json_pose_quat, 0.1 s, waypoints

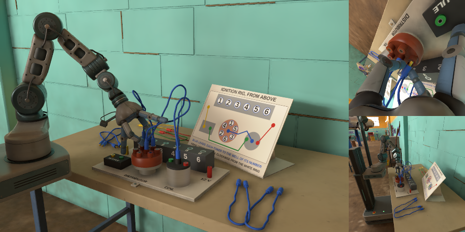R 401 -201 110, 12 -61 -79, 98 20 0, 16, tips 0 -17 158, 124 0 138, 0 18 157, -124 0 138. Base. Camera -398 -1075 529, 71 65 -27, 67 -74 -2
{"arm": {"position": [0.401, -0.201, 0.110], "rotation": [0.252, 0.598, 0.732, -0.208], "gripper": 0.016, "thumb": [0.000, -0.017, 0.158], "index": [0.124, 0.000, 0.138], "middle": [0.000, 0.018, 0.157], "ring": [-0.124, 0.000, 0.138]}, "base": [0.000, 0.000, 0.000]}

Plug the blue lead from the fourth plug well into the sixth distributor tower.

{"arm": {"rotation": [0.250, 0.602, 0.729, -0.209], "gripper": 0.000, "thumb": [0.000, -0.013, 0.157], "middle": [0.000, 0.013, 0.156], "ring": [-0.124, 0.000, 0.139]}}
